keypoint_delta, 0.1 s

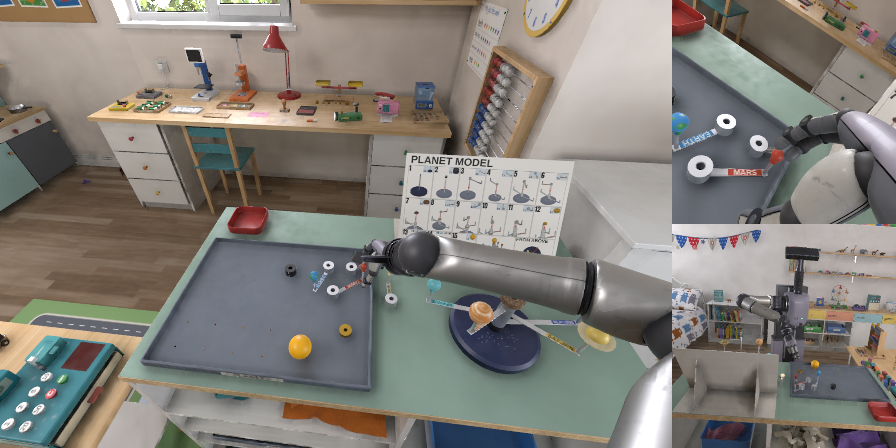R 63 497 419, -37 93 2, 8 1 100, 55, tips 13 6 105, 20 73 105, 5 73 105, -9 34 55. Base. Head -8 41. Camera 1439, 0 66 76, 100 0 0

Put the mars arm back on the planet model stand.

R440539509497500508506499506t500500500i500500500r500500500 B500500500
